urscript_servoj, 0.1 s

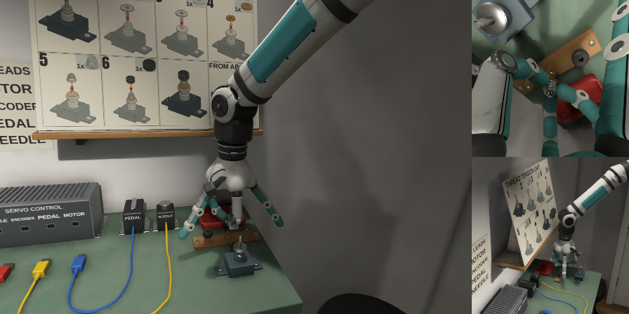R joints -56 51 82 0 47 31, 412 515 51, 0 0 -100, 91 42 0, 15, tips 0 -16 132, 101 -33 139, 9 12 132, -9 12 133, -103 -34 137. Torso joints 743. Camera -93 435 368, 94 13 -31, 16 -99 5
servoj([-0.9693, 0.8896, 1.4328, 0.0053, 0.8172, 0.5325])
rq_move(231)
set_thumb([0.000, -0.016, 0.132])
set_index([0.101, -0.033, 0.139])
set_middle([0.009, 0.012, 0.132])
set_ring([-0.009, 0.012, 0.133])
set_little([-0.103, -0.034, 0.137])
set_torso([0.743])

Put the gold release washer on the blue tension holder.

servoj([-0.9918, 0.7811, 1.5370, 0.0050, 0.8236, 0.5549])
rq_move(254)
set_thumb([0.000, -0.009, 0.127])
set_index([0.103, -0.034, 0.138])
set_middle([0.005, 0.006, 0.127])
set_ring([-0.005, 0.006, 0.128])
set_little([-0.098, -0.032, 0.140])
